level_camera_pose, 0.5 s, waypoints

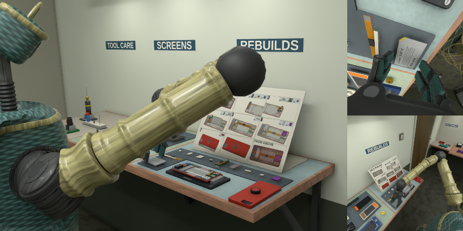R -103 452 1338, -26 93 27, -73 -1 -68, 65. Camera 494, -1 23 97, 100 4 0
R474613585474593527427499432065

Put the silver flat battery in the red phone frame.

R474614585474593527427500432065
